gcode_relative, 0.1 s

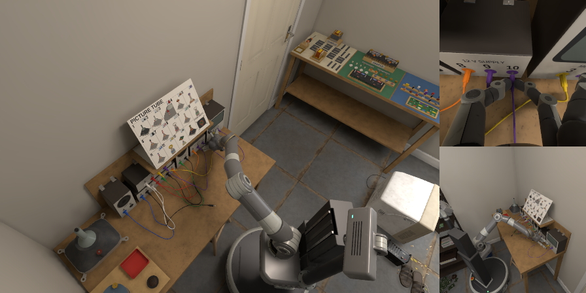R 544 -616 50, 56 -38 -74, -56 -83 0, 3, tips 0 -14 175, 30 126 156, 0 12 177, -30 126 155. Camera 449 423 1460, 0 -59 -81, -99 -10 7

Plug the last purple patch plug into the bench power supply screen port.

G91 G1 X1.6 Y-0.2 Z0.6 A0.0 B0.0 C0.0 S0.0
